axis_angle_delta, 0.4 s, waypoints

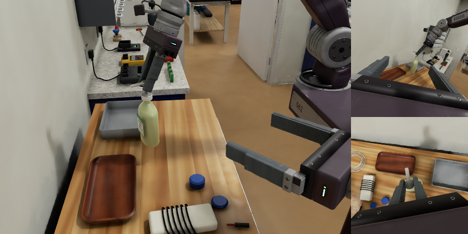R 563 -178 1176, 40 15 -90, 36 -93 0, 23. L 391 184 1243, 60 -80 -7, -80 -60 1, 110. Camera 560 573 1518, -9 -86 -51, -99 11 -1

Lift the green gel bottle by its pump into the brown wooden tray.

right position: 8.8 8.0 -0.3; rotation: 0.37 -0.93 0.02 0.7; gripper: 0.0
left position: 0.0 0.1 0.0; rotation: -0.19 -0.83 -0.53 0.1
